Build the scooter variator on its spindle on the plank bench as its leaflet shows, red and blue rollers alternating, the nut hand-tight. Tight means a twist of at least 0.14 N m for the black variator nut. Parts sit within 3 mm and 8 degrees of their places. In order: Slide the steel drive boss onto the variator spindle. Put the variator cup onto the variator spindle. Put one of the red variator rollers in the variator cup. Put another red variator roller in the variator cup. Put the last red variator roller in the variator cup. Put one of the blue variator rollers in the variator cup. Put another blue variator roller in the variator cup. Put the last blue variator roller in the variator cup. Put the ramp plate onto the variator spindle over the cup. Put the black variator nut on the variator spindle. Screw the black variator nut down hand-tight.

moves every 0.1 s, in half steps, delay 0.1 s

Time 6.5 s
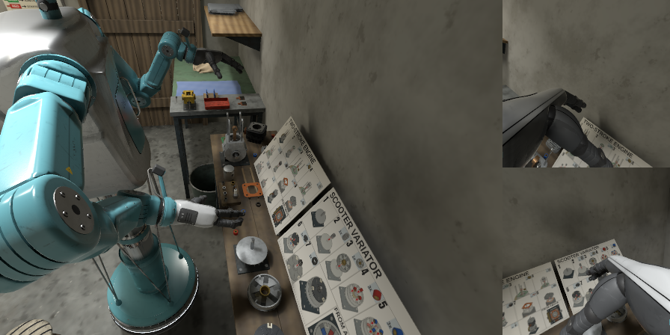C541 R489633358545556569585496448096t515488623i521606624m504606625e448560288 L488590478573540444441495419096t515512623i521394624m504394625e393626500

hold
B501502495
B505507483
B510513468
B514520453
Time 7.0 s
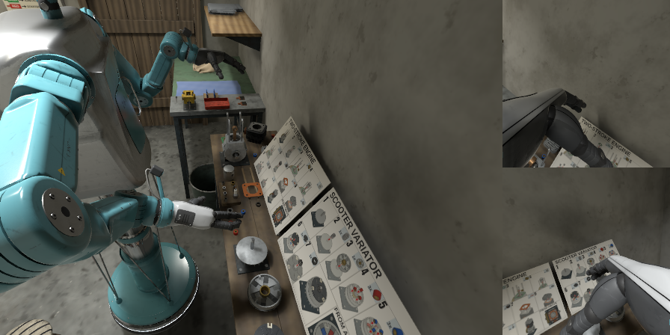C541 R487633356548556567583496444096t515488623i521606624m504606625e443560288 L492590476570540441437495422096t515512623i521394624m504394625e398626503

B518524442
B520527434
B521528431
B521528432
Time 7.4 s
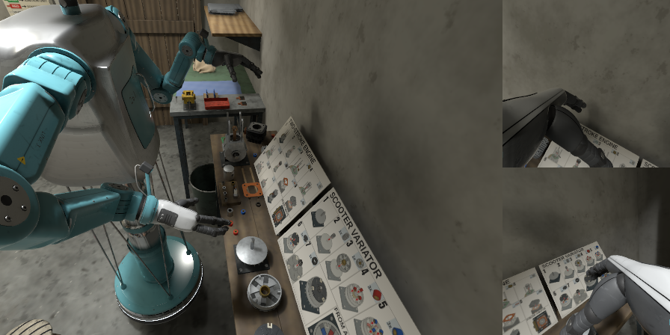C541 R478633352562556555569496427096t515488623i521606624m504606625e423560293 L509590467555540427422495438096t515512623i521394624m504394625e420626513

B520525438
B516521447
B512516459
B507510475
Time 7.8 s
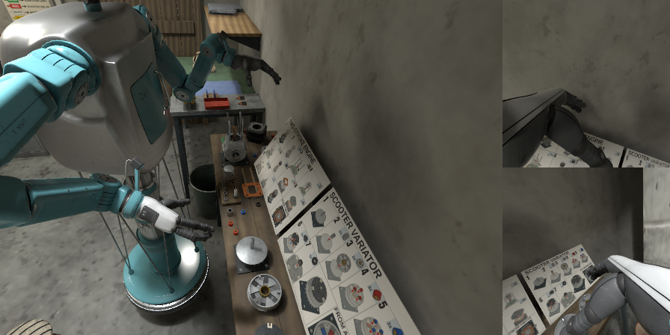C541 R473633350569556546558496419096t515488623i521606624m504606625e407560301 L519590460544540420414494449096t515512623i521394624m504394625e440626517

B503504490
hold
hold
hold
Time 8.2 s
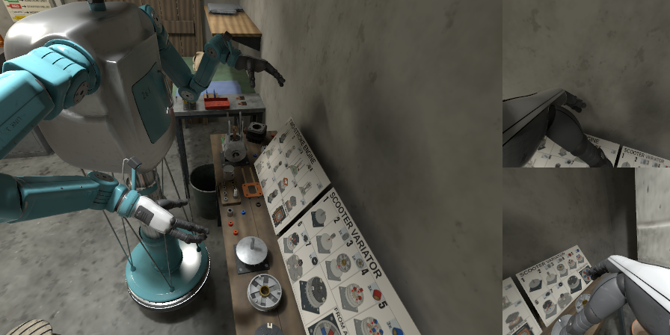C541 R472633349569556545557496418096t515488623i521606624m504606625e405560302 L520590458543540419413495451096t515512623i521394624m504394625e443626518

hold
hold
R500506500 L500506500e497510488
R500518500e498520501 L500518500e492532466
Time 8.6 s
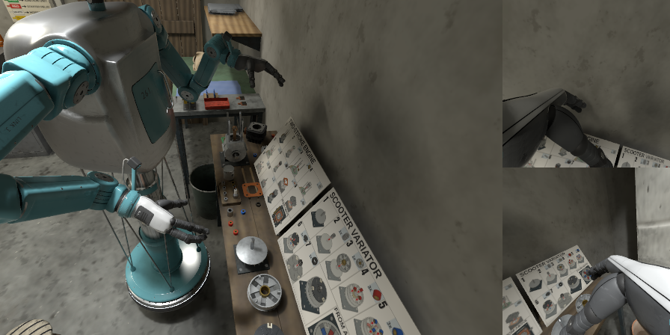C541 R472634350569556545557496418096t515488623i521606624m504606625e405561302 L520591459543540419413495451096t515512623i521394624m504394625e442627517

R500536500e497536499 L500536500e489552453
R500550500e497550499 L502550499e486562450
R500556500e496556500 L502556499e483562453
R500552500e498552501 L500552500e486558460
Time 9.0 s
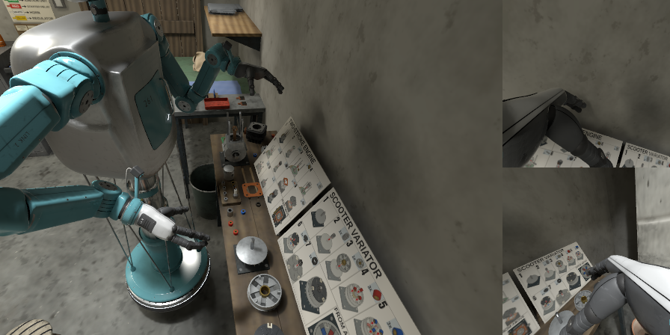C541 R472645350569556545557496418096t515488623i521606624m504606625e405570302 L520602459543540419413494451096t515512623i521394624m504394625e439639507

R499546498e502544499 L500546500e491554463
R499540498e506538500 L500540500e499550461
R500528500e513526499 L500528500e509544459
Le507524465
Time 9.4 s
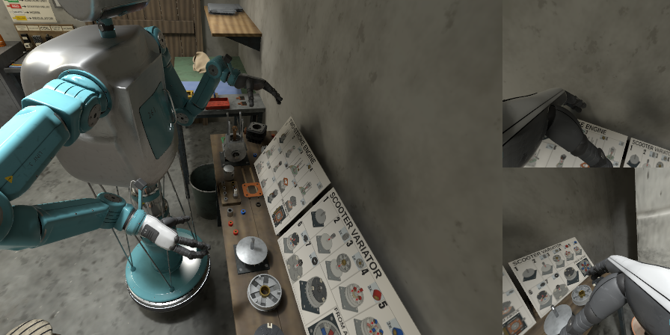C541 R472652349569556545556496418096t515488623i521606624m504606625e406578301 L520609459543540419413494451096t515512623i521394624m504394625e439649499

hold
hold
R500502500
hold
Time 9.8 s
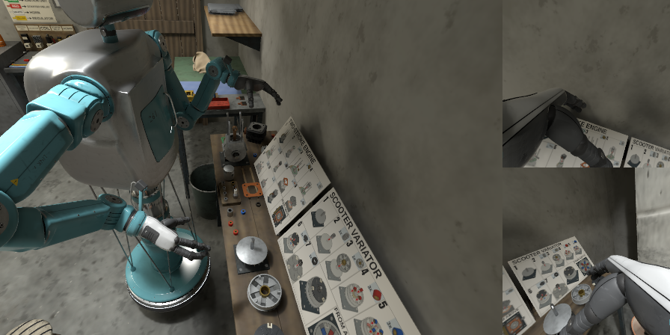C541 R472652349569556545557496418096t515488623i521606624m504606625e406578301 L520608459543540419413495451096t515512623i521394624m504394625e439650497

hold
Lm500502500
Li498500500m500519499
Li496500500m500544485
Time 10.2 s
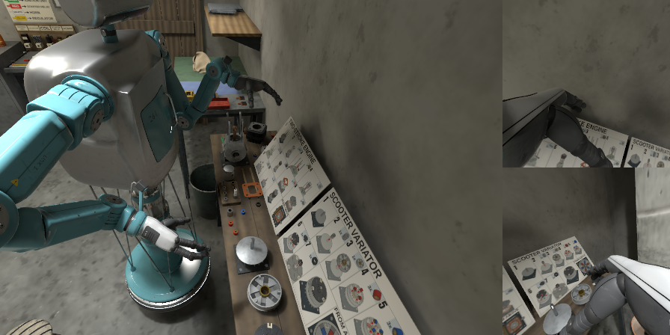C541 R472652349569556545557496418096t515488623i521606624m504606625e406578301 L520609459543540419413495451096t515512623i520394624m504405625e439650497

Li495500500m501556462
Li496500500m502543456
Lm502520467
hold
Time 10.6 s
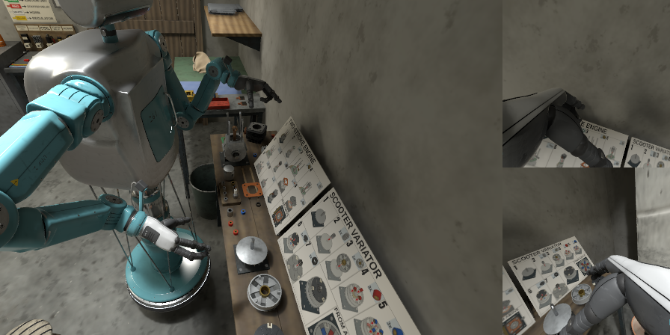C541 R472652349569556545557496418096t515488623i521606624m504606625e406578301 L520609459543540419413495451072t515512623i516395624m506456582e439650497

Lm501502493
Lm500500495
Rm500498500
Ri498500500m500481499
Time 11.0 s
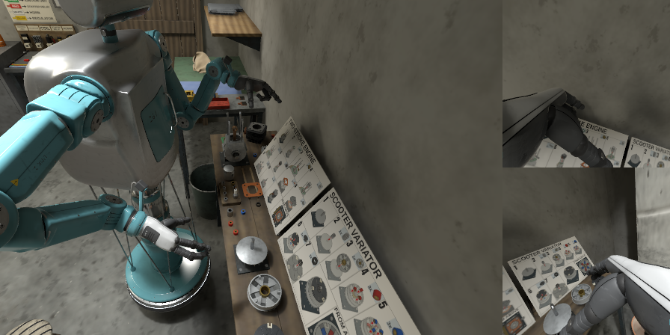C541 R472652349569556545557496418096t515488623i521606624m504605625e406578301 L520609459543540419413495451071t515512623i516395624m506456574e439650497

Ri496500500m500456485
Ri495500500m501444462
Ri496500500m502457456
Rm502480467
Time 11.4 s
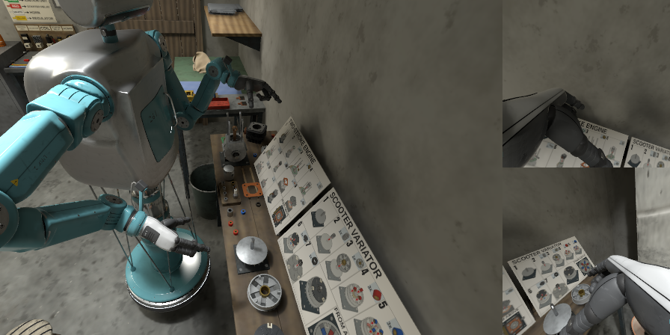C541 R472652349569556545557496418074t515488623i516605624m505549593e406578301 L520609459543540419413495451071t515512623i516395624m506456574e439650497

hold
Rm501498493
Ri500497501m500500495
R503500501500496500500t500506501i500489501
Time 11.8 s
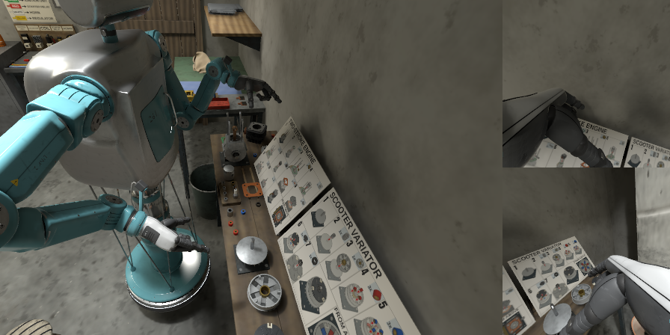C541 R472652350569556545557496418071t515488623i516604624m506543575e406578301 L520609459543540419413495451071t515512623i516395624m506456574e439650497

R506500504500492500500t500511501i500484501
R514504512500482500500t500512501i500486500
R521510519503472501500t500513500i500488500
R527520528503466501500t500513500i500487500
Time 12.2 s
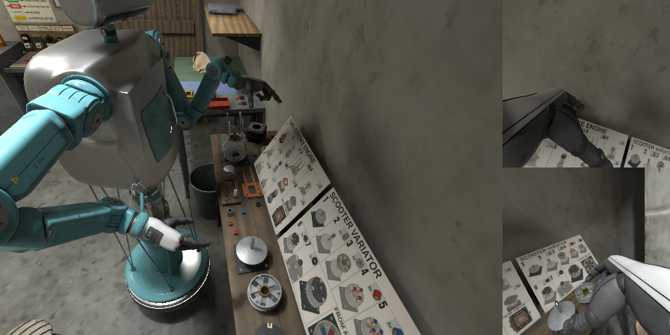C541 R474653352563556553566497425050t515501624i516587625m506544574e407577301 L520609459543540419413495451071t515512623i516395624m506456574e439650497

R531530537501464502500t500513500i500487500
R534540546501462502500t500513500i500489500
R538546556500460500500t500511500i500495500
R539554562500460500500t500499500i499500500
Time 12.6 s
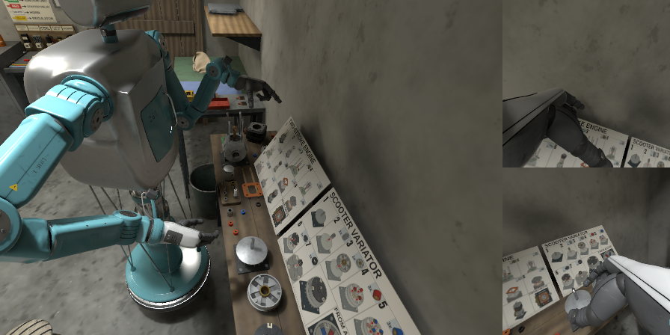C541 R482662364544556570586497449027t515517624i516574625m506544574e404588302 L520609459543540419413495451071t515512623i516395624m506456574e439650497

R538558564498462501500t500507499i500490498m500500499
R537560567498462501500t500501500i500498500m500499500
R537560569498462501500t500504500m500500501
R535560568497460503500t500505500i500498500m500500501
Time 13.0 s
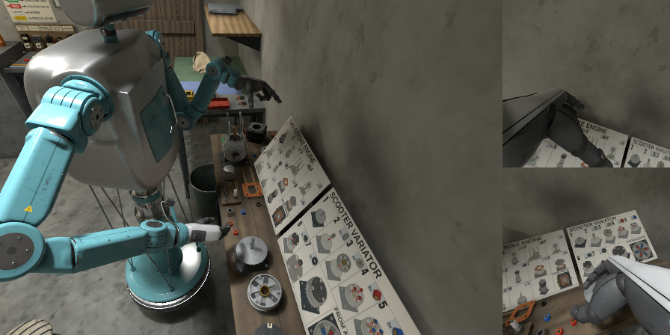C541 R488675378523557579597498474023t515519624i516571625m506543574e404610308 L520609459543540419413495451071t515512623i516395624m506456574e439650497

R531558565497460503500t501516497i502485497m500500498
R526554558496462502500t500502500i500499500m500500499
R520550554496462502500i499506501m500501500
R514544548496464502500m500500501
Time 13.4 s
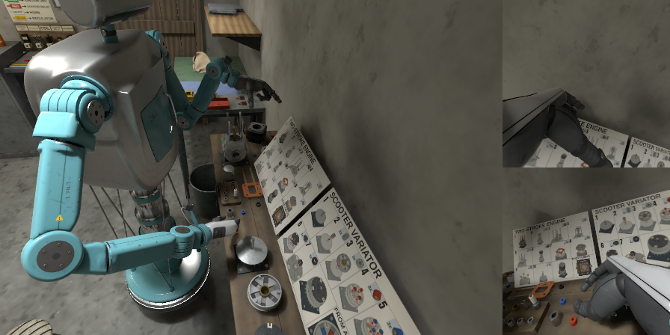C541 R493686391499559581600499502018t515524624i516569625m506544574e411626319 L520609459543540419413495451071t515512623i516395624m506456574e439650497

R510540544496464502500m500500501
R503530533496470502500
R499520524498480501500t500499500
R498510512498488501500
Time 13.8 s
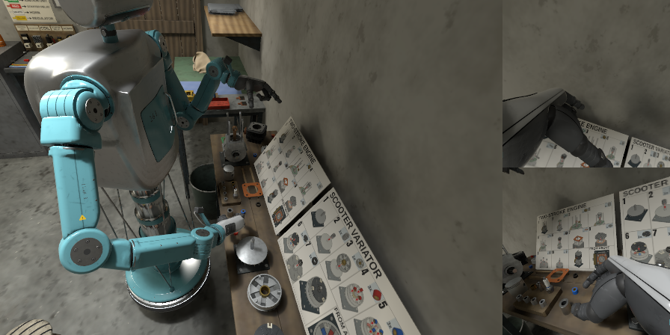C541 R493691397484560578598500520021t515522624i515572625m506543574e418633327 L520609459543540419413495451071t515512623i516395624m506456574e439650497

R500504504
hold
hold
hold
R498502505
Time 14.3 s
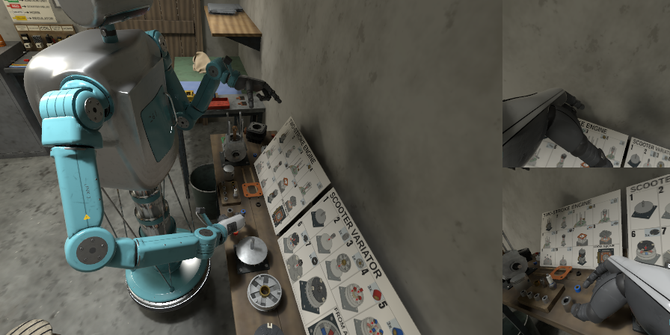C541 R493692397482560578598500522021t515521624i515572625m506543574e419634327 L520609459543540419413495451071t515512623i516395624m506456574e439650497

R496506512
R495514519500502500500
R496520521
R497520519
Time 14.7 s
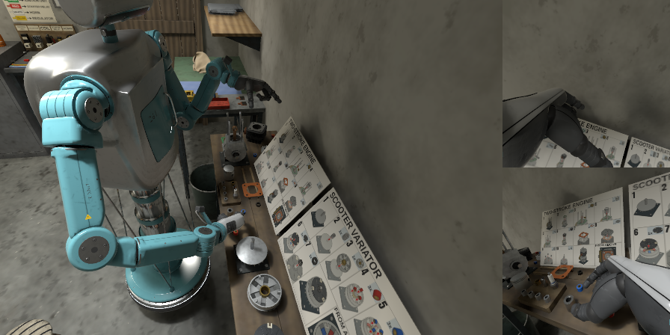C541 R492694401483560578598500521021t515521624i515572625m506543574e419635329 L520609459543540419413495451071t515512623i516395624m506456574e439650497

R499516513
R499508507
hold
hold
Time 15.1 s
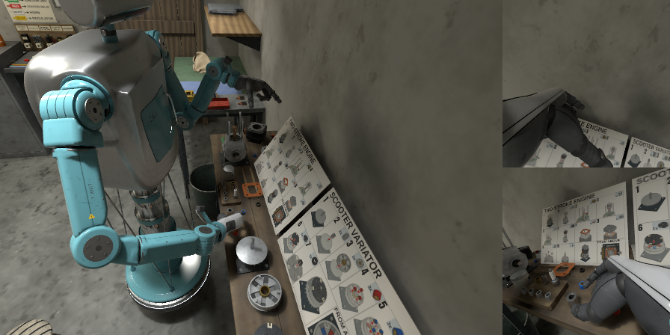C541 R491696403483560578598500521021t515521624i515572625m506543574e419637331 L520609459543540419413495451071t515512623i516395624m506456574e439650497

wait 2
R502504506
R503508512
R502510516501500502500
R501512519
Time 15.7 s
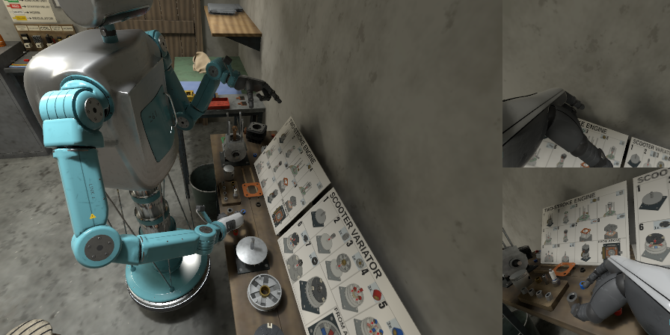C541 R492697404483560578598500521021t515521624i515572625m506543574e420638332 L520609459543540419413495451071t515512623i516395624m506456574e439650497

R500514520
R499514518
R496512517
R495512515
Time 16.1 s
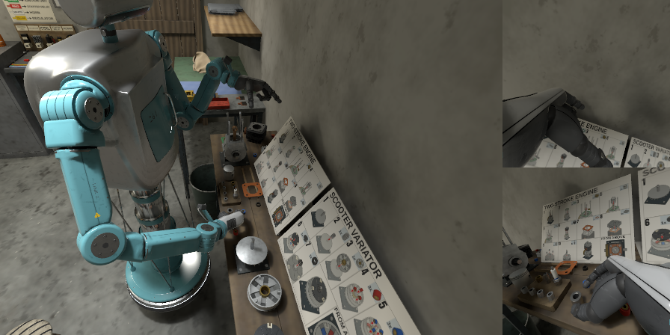C541 R492700408483560578598501521021t515521624i515572625m506543574e420640335 L520609459543540419413495451071t515512623i516395624m506456574e439650497

R496510512
R499508509
R500504504
hold
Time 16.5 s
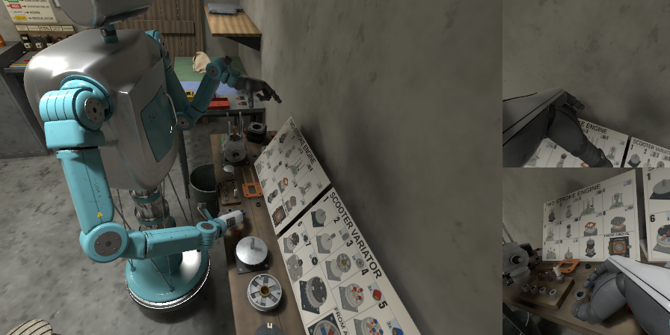C541 R491702410483560578598501521021t515521624i515572625m506543574e420641337 L520609459543540419413495451071t515512623i516395624m506456574e439650497

hold
Rt500505500i500495500
hold
Ri500495500
Rt500504500i500495500
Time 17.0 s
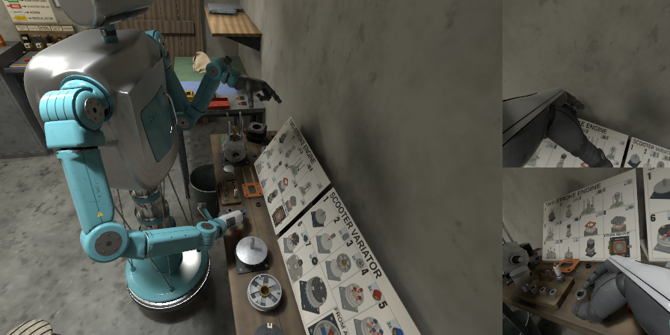C541 R491702410483560578598501521016t515525624i515568625m506543574e420641337 L520609459543540419413495451071t515512623i516395624m506456574e439650497

Rt500503500i500495500
Rt500504500i500495500
Rt500504500i500494500
Rt499500500i500498500
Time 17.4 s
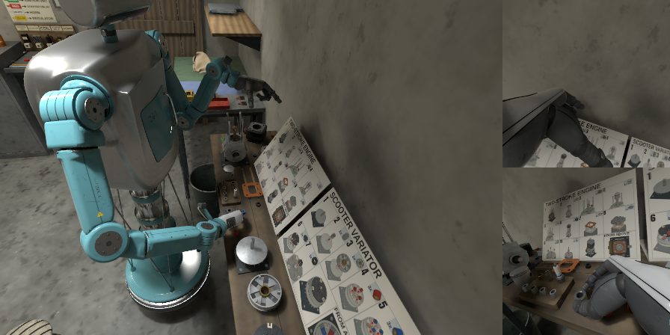C541 R491702410483560578598501521010t515529624i515564626m506543574e420641337 L520609459543540419413495451071t515512623i516395624m506456574e439650497

Rt500504499i501494498m500500499
Rt501510497i502489496m500500497
Rt501513496i502487495
Rt501513496m500500497
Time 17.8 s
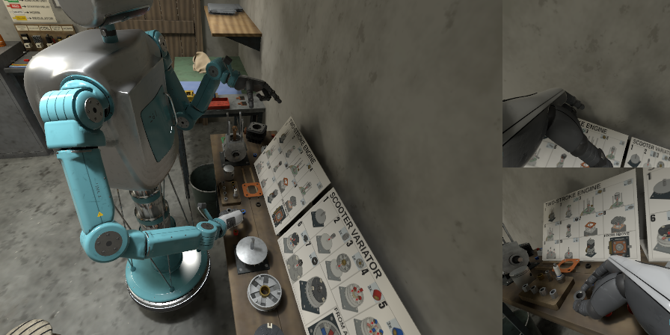C541 R491702410483560578598501521009t515529624i516562625m506544573e420641337 L520609459543540419413495451071t515512623i516395624m506456574e439650497

Rt501514496m500500497
Ri502488497m500500497
Rt501513497m500500497
Rt501511497i501490497m500500497
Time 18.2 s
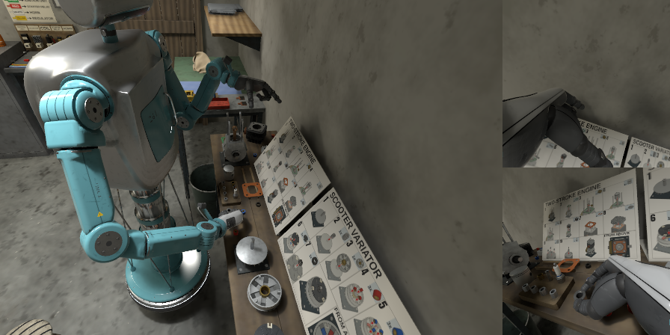C541 R491702410483560578598501521008t515530624i516562625m506544569e420641337 L520609459543540419413495451071t515512623i516395624m506456574e439650497

Rt501506499i501493498m500500497
R500498500t501504499i500495498m500500497
R499492498
R500484496500502500500t501505499m500501499
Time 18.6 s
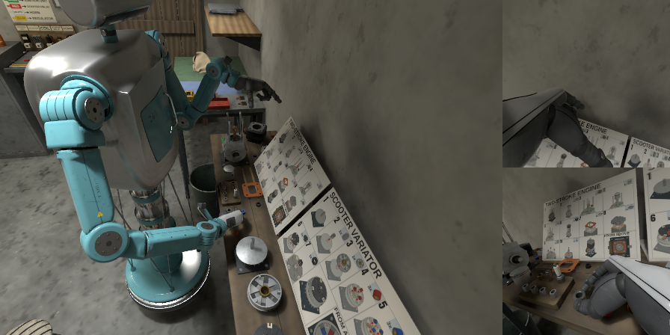C541 R491701410483560578598501521009t515529624i515562625m507544566e420641336 L520609459543540419413495451071t515512623i516395624m506456574e439650497

R504470488501508497500i501495499
R504458479505514496500
R504454468507522495500t501506499i501494499
R508454462508528494500t501507498i501492498m500500499
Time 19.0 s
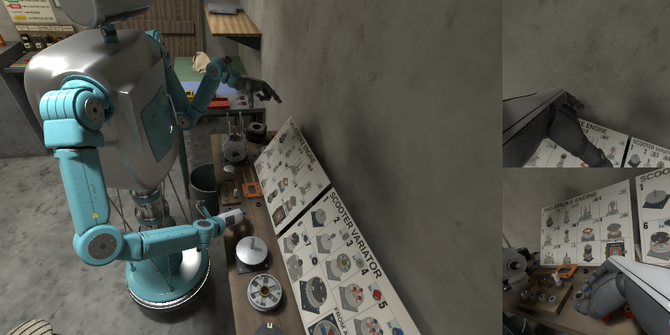C541 R492695407489559580599498514009t515530624i516563625m507545565e416637331 L520609459543540419413495451071t515512623i516395624m506456574e439650497

R513454458508532494500t501509498i501491498
R518454454509536496500t501510497i501490497
R520450450509536496500t502511497i502489497m500500499
R525448446507536497500t502512497i502488496
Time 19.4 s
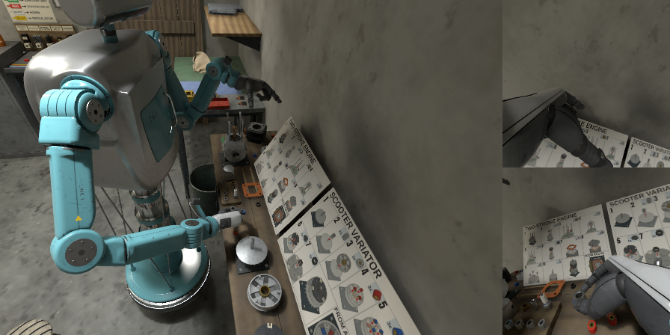C541 R496684397514553583599495487008t515530624i515562625m507545564e413630322 L520609459543540419413495451071t515512623i516395624m506456574e439650497

R530446438506538500500
R534448430505538502500t502513497i502487496 L500500500
R535450427502536504500
R536456426498534505500
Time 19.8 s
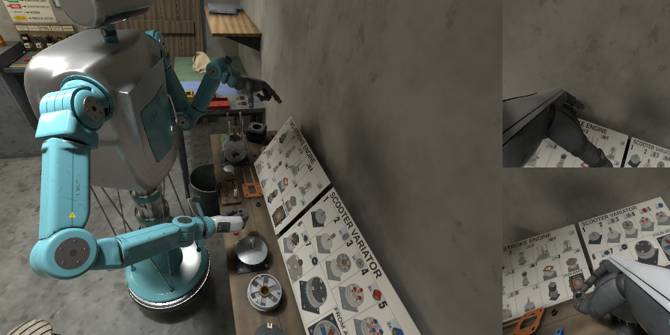C541 R504673382535551578592496461008t516531624i516562625m507545563e417616312 L520609459543540419413495451071t515512623i516395624m506456574e439650497

R535468429497532508500
R530484436496528510500
R522500448493522509500
R514510460490516508500
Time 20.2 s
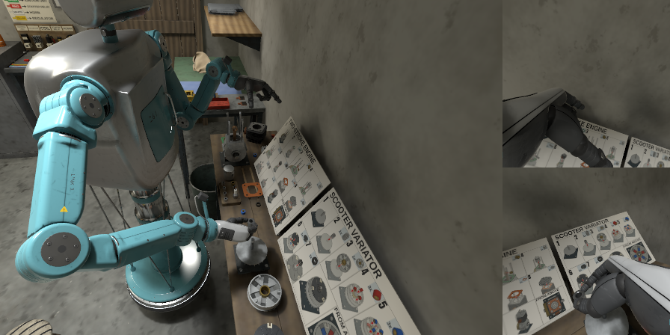C541 R510669370546555569583500445007t516531624i516562625m507545563e419609309 L520609459543540419413495451071t515512623i516395624m506456574e439650497

R506514474494510507500
R505512485497506503500
hold
R500502500498502501500
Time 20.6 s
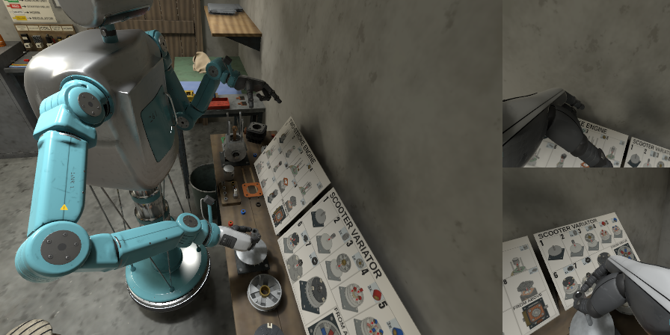C541 R512671365548560564579501439007t516531624i516562625m507545563e420609309 L520609459543540419413495451071t515512623i516395624m506456574e439650497

hold
R500500500
hold
hold
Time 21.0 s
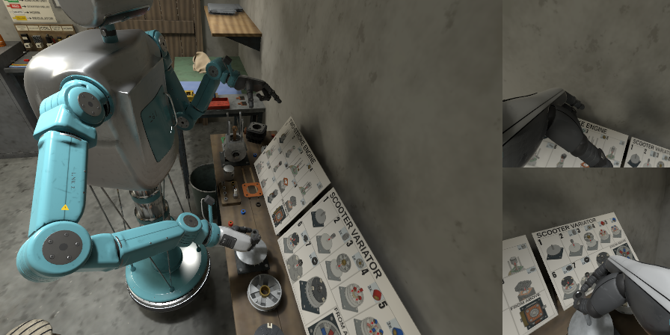C541 R512671365549560563579501439007t516531624i516562625m507545563e420609309 L520609459543540419413495451071t515512623i516395624m506456574e439650497

hold
R497500499505500496500
R497500497510500492500
R494504496513500490500
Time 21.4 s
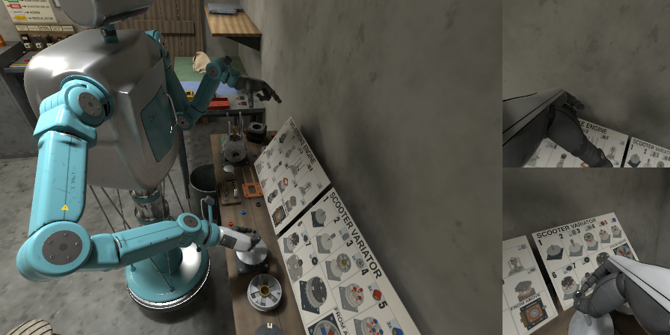C541 R512671364550558564579501439007t516531624i516562625m507545563e419610309 L520609459543540419413495451071t515512623i516395624m506456574e439650497

R494506496513500490500
R497510497
R500510500
R500508500
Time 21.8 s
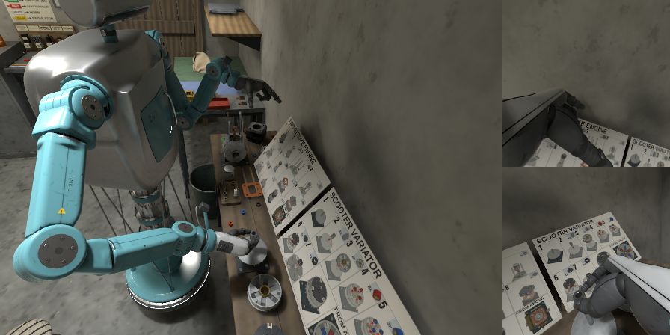C541 R511673364553551568579501439007t516531624i516562625m507545563e417613310 L520609459543540419413495451071t515512623i516395624m506456574e439650497

R500506500
hold
hold
hold
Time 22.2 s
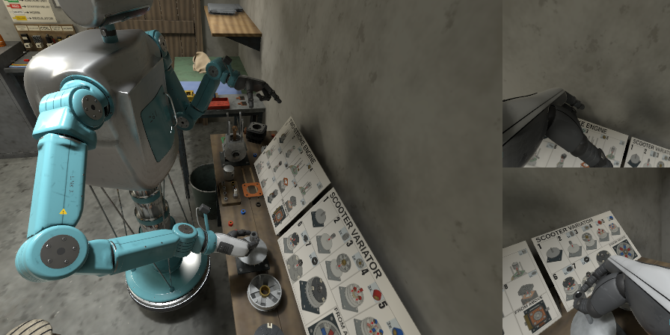C541 R511674364553551568579501439007t516531624i516562625m507545563e417613311 L520609459543540419413495451071t515512623i516395624m506456574e439650497

R500508500
R498518501
R498528501
R500534500
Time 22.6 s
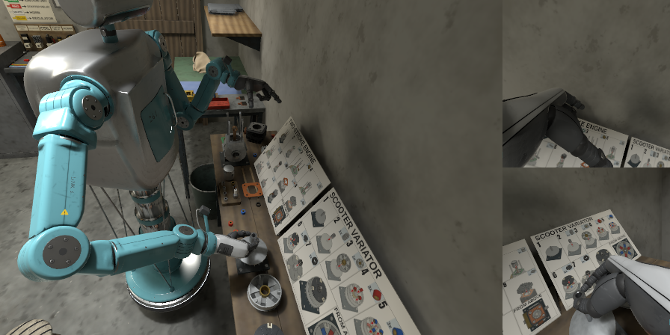C541 R511677364553551568579501439008t516531624i516562625m507545563e417615312 L520609459543540419413495451071t515512623i516395624m506456574e439650497

R502538499
R500536500
R500528500
R499520498
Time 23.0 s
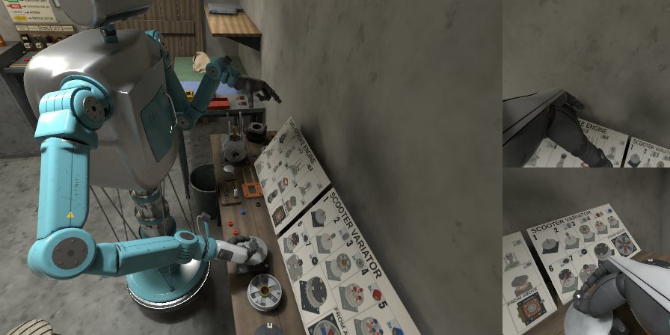C541 R511684364553551568579501439008t516531624i516562625m507545563e416620315 L520609459543540419413495451071t515512623i516395624m506456574e439650497

R500514500
hold
R502502499
hold
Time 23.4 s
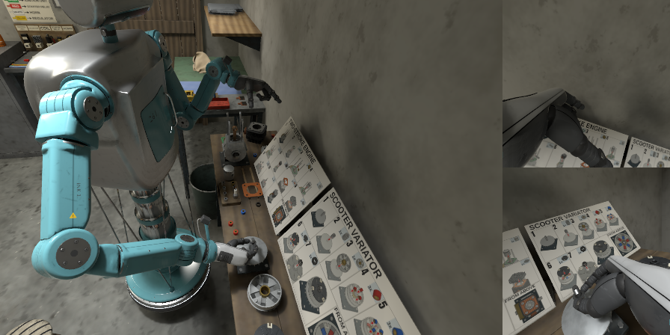C541 R511686364553551568579501439008t516530624i516562625m507545563e416622316 L520609459543540419413495451071t515512623i516395624m506456574e439650497

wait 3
R500502500
R500504500
R500506500
R500506500
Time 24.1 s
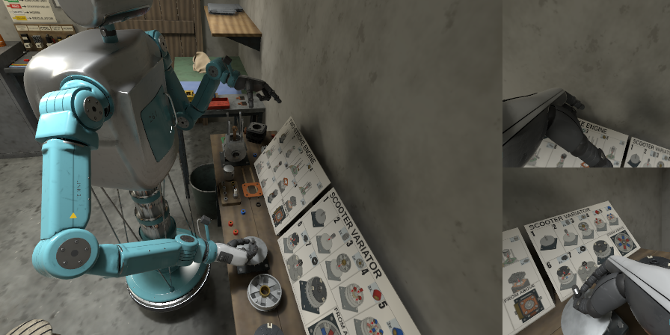C541 R511687364553551568579501439008t516530624i516561625m507545563e416622316 L520609459543540419413495451071t515512623i516395624m506456574e439650497

hold
hold
Rt500510497i501491497 L497500493503502503500t500497501i500507502
Rt500503499i500497499 L493502483509504507500t500492501i500513501e525492513
